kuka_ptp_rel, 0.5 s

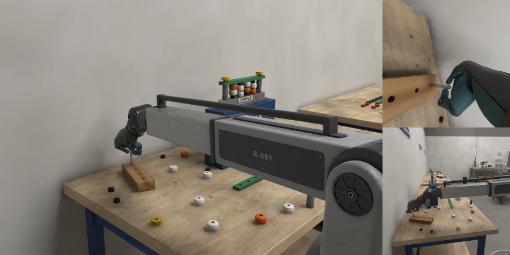R joints 25 85 300 -7 -36 -40, 877 -416 75, 7 -57 -82, 99 12 0, 1, tips 18 33 104, 19 62 104, 6 36 87, -8 31 78, -18 32 70. Torso joints 670. Base. Camera 37 550 526, 50 -82 -27, -85 -52 0

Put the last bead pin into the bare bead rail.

PTP_REL {A1 0.12, A2 0.00, A3 1.2, A4 0.15, A5 0.01, A6 -0.20}
GRIP(0.6)
SET_thumb({thumb_x -0.1, thumb_y 4.9, thumb_z 0.0})
SET_index({index_x 1.1, index_y -5.9, index_z -1.3})
